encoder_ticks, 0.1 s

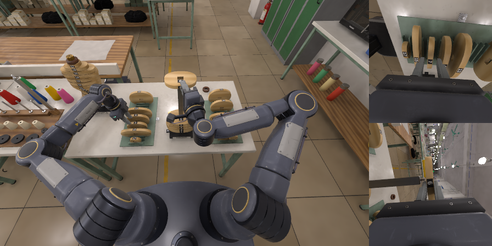R joints 25 66 80 135 16 -88 4, 484 -11 397, 97 26 0, 0 0 100, 16. L joints 55 77 82 81 99 -87 -66, 533 298 116, 0 -26 -97, 100 0 0, 31. Torso joints 534. Base. Camera 45 -1 788, 56 -2 -83, -3 -100 0
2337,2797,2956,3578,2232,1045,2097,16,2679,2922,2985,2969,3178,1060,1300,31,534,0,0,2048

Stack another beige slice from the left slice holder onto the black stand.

2331,2812,2930,3583,2205,1035,2107,0,2677,2927,2981,2972,3174,1065,1304,31,534,0,0,2048
